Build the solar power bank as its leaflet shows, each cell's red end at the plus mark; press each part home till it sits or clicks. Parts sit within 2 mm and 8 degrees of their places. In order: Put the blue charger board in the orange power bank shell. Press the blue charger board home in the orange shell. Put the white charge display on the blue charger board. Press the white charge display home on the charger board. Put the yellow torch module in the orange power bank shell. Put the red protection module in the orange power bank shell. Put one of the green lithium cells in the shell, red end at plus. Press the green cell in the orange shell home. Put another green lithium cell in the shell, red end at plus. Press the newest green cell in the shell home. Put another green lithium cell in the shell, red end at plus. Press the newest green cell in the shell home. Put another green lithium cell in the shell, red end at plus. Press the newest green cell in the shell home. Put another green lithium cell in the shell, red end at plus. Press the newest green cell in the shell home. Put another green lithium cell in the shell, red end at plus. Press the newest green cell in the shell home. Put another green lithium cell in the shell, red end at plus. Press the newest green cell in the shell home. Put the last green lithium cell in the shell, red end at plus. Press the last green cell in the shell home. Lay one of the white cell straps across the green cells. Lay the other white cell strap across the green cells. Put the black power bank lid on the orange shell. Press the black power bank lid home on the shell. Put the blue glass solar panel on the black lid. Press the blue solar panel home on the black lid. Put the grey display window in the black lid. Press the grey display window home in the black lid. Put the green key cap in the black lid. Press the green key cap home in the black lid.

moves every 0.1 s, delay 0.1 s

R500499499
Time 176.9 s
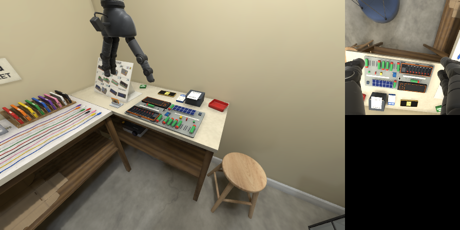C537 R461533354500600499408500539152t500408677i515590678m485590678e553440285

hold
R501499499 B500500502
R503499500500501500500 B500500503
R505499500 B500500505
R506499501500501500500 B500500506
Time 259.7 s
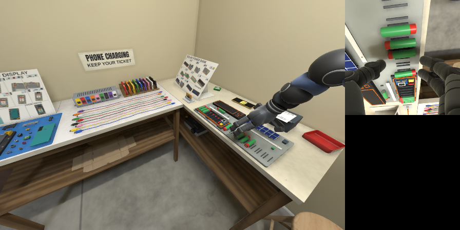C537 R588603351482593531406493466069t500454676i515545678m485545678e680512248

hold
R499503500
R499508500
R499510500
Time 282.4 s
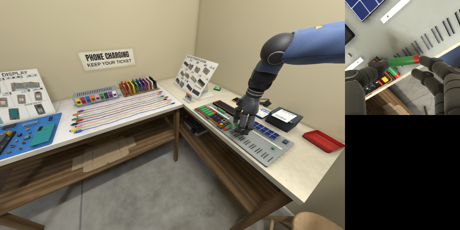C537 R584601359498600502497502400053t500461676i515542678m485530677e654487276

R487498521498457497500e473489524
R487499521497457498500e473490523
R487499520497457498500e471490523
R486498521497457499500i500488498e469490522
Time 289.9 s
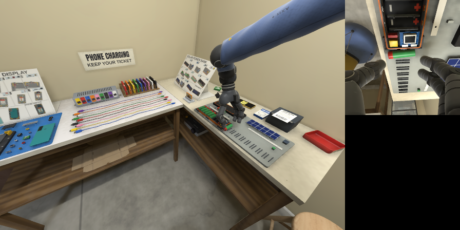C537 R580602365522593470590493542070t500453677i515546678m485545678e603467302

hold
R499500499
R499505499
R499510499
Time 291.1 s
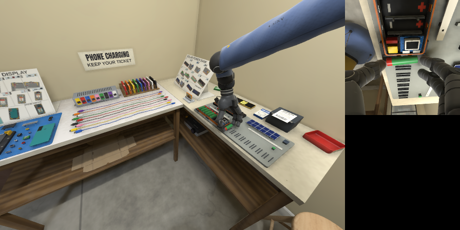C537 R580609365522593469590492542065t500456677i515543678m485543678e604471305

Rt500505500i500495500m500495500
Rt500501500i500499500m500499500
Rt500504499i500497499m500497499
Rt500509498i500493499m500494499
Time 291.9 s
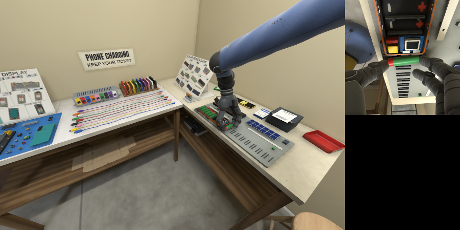C537 R580607365522592469590493542053t500461676i515542678m485532677e603470304

R497478504506514498500i500485498m500497500
R496486508511526496500
R495494510514534495500e526509493
R494496510515538495500t500509498i500486498
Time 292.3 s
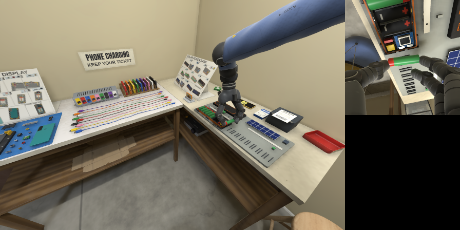C537 R579601368517595475598485510051t500462676i515543678m485529676e610469300

R494496509515540496500i500487498m500501500
R495497508514540498500t500508498i500488498
R495498508513540500500t500507499i500487498
R495498508512541501500t500508499i500486498
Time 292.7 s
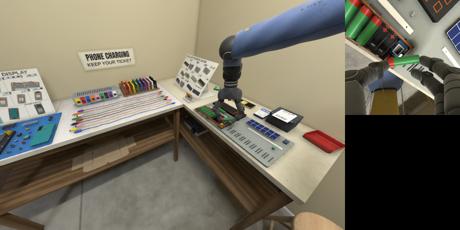C537 R577600373510599487586485452052t500462676i515543678m485529676e623475297

R495498508512541502500e530517491
R495498508511541502500t500510498i500485498m500499500
R496498507510541504500
R496499507509541505500t500509498i500487498
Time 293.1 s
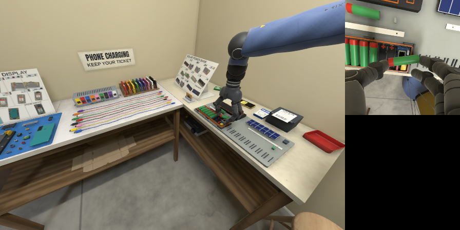C537 R575600376503600498544497410052t500462676i515542678m485529676e635482293

R496499507508541507500i500488498m500501500e528521491
R495499507508541508500t500508499e526521491
R495499507507541509500t500507499e525522491
R495499507506541510500
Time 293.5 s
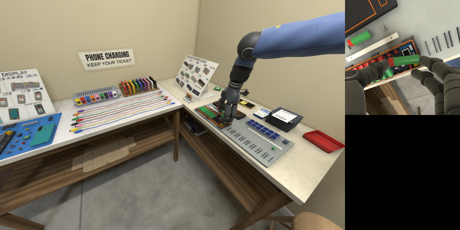C537 R573601380495599511485510402052t500461677i515543678m485530677e646490289

R495499508505541512500i500487498
R495500508504540513500
R495500509503539513500e520524493
R495500509503537514500e517522493
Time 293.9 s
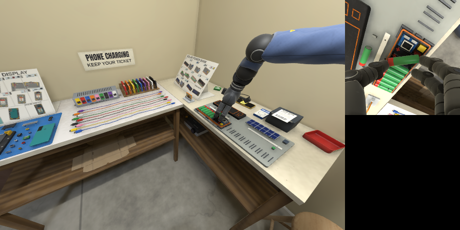C537 R571601384487597522431507428053t500461677i515542678m485530677e654500286

R494501508502532513500
R496501507501527511500
R497502505501520509500
R497502503501513507500
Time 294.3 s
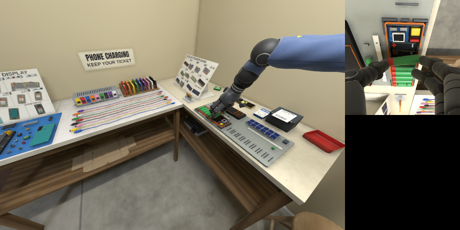C537 R570602388482594530408495461053t500461677i515542678m485530677e659507284

R498501501500507504500
R498500499500502501500
hold
R499498499
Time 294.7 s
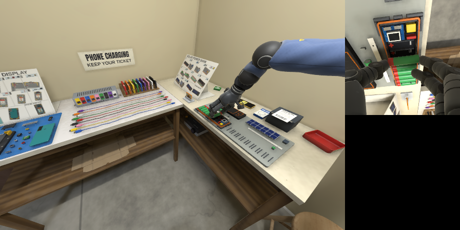C537 R569602388481593531406492466053t500461677i515542678m485530677e660509284

hold
hold
R499502500
R499504501
R499506501499501501500
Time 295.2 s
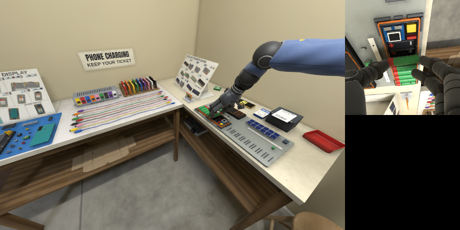C537 R569603388481593531406492466053t500461677i515542678m485530677e660510284

R499507500
R500506500
R499504500
R499502499e501500499
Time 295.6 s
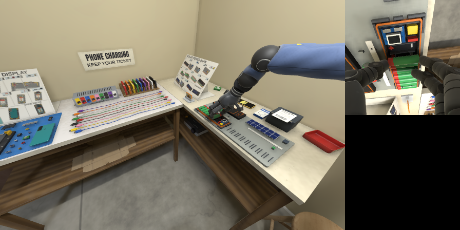C537 R570606388480593531406491467053t500461677i515542678m485530677e661512284

R499501499t500506499i500490499e501500499
Rt500502500i500497500
Rt500499500i500501500m500501500
Rt500498500i500502500m500502500
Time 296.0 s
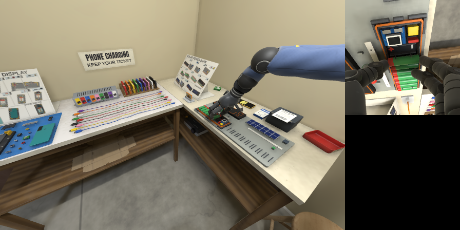C537 R570607388480593531406491467054t500460677i515544679m485530677e661511284

Rt500496500i500503500m500504500
Rt500495500i500504500m500505500
Rt500494500i500505500m500512501
Ri500503500m500511501
Ri500499500
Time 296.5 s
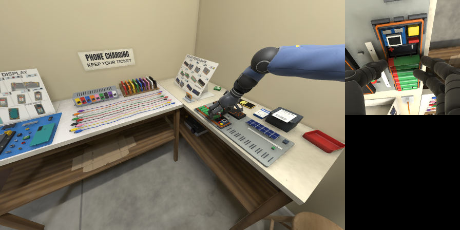C537 R570607388480593531406491467066t500455677i515548679m485538677e661511284

Ri500496500
hold
R498493500m500501501
R498486499t500504500i500496500m500496501
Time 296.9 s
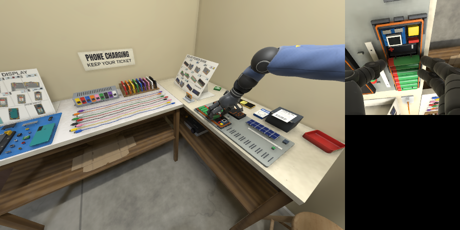C537 R570607388480593531406491467069t500453677i515546679m485544678e661511284

R499482499t500512500i500488500m500488501
R499484499t500512500i500488500m500488500
R499489500500501500500t500512500i500487500m500487500
R498494500500502500500t500508500m500498500
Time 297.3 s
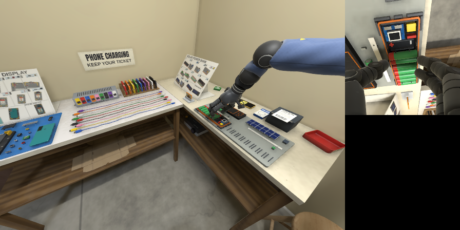C537 R570600388480593531406491467049t500464677i515535679m485534679e660508283

R498497500500502500500t500504499i500496499m500496499
R498498499500502500500t500503500i500496500m500496500
R499498499500503500500t500503499i500497499m500496499
Rt500507499i500494499m500495499
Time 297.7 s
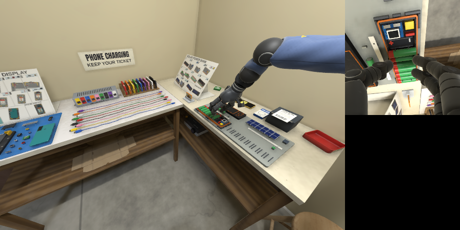C537 R569600388481593531405491470036t500470676i515529678m485529678e660508283

R498499499500502501500t500501500i500499500m500499500
R497500499500503501500t500504499i500496499m500496499
R498501499500503500500t500500501i500499501m500499501
R498501499500502500500t500503500i500498500m500498500
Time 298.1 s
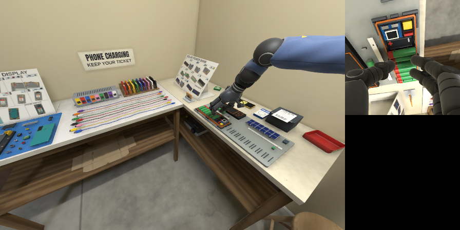C537 R569600388482593532404490474029t500474676i515525678m485525677e660508284

R499502499t500507498i500495499m500496499
R499503499t500499500i500501500m500500501
R499503499m500501501
R499503500i500503501m500502501
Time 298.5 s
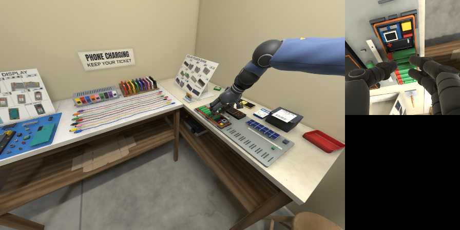C537 R569602388482593532404490475024t500477675i515523677m485524678e660509284

R499504500t500498501
R498505499
R498506499e500502501
R498507499
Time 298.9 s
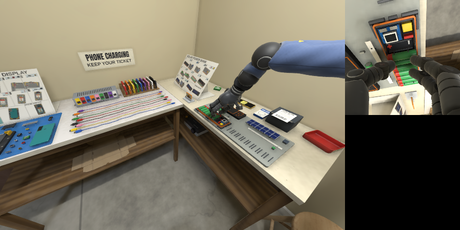C537 R569603388482593532404490475028t500474676i515524678m485525678e660510284

R498508500
R499508500
hold
hold
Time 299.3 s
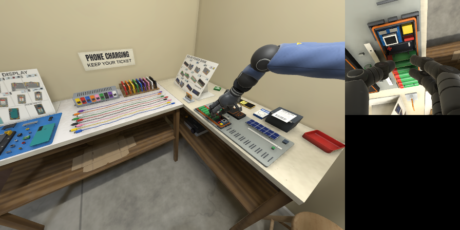C537 R569605388482593532404490475028t500474676i515525678m485525678e660510285

R498506501
hold
R498505501t500495501i500506501m500505500
R499497502499501500500t500484501i500516501m500513500
R500489504499505500500t500473500i500527500m500520499
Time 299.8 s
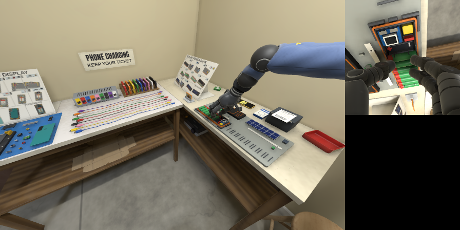C537 R569604388483593532404490476036t500470677i515529678m485529678e660510285

R504486508498514499500t500476500i500523500m500516500
R509487512496525497500t500491500i500509500
R510492516496532496500t500501500i500499500e472482522
R509496517497536496500e463470523
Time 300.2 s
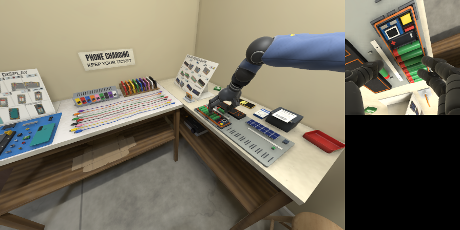C537 R573600393495595531401492507073t500451677i515548678m485544678e652504290

R509498515499538495500t500503500e457462521
R509497515501538495500e449456520
R509499515503537494500e447461520
R510498515505537494500e445466520
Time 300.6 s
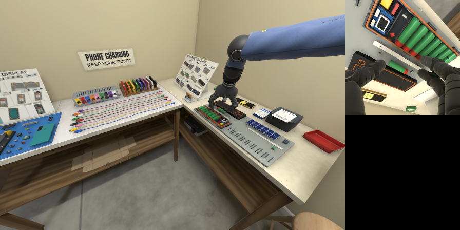C537 R578600400517595528418498558069t500453677i515546678m485545678e633487299

R510500514506536494500e450479521
R509501514508533494500e450483520
R508503513508528495500e459492520
R507503512508523495500e470502519
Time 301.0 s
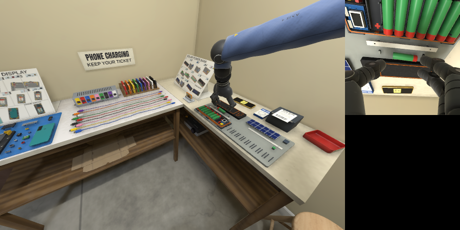C537 R583601405536590524454495589069t500453677i515546678m485545678e613479306

R505505508506517496500e480508516
R502507504505511497500e482504511
R500504501503506498500e487499506
hold
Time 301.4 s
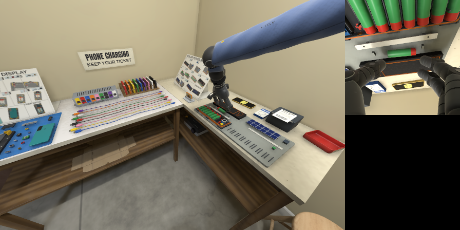C537 R586603408544587523471490595069t500453677i515546678m485545678e606480311

hold
R499499500
R499500500
R498503500
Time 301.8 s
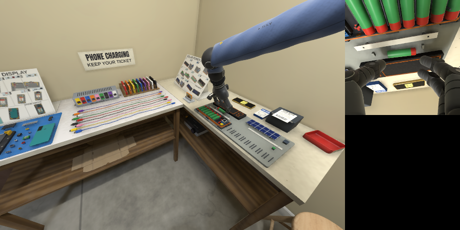C537 R586603408544587522471490595069t500453677i515546678m485545678e606480311

R498507499
R499509500
R499508500
R499505500
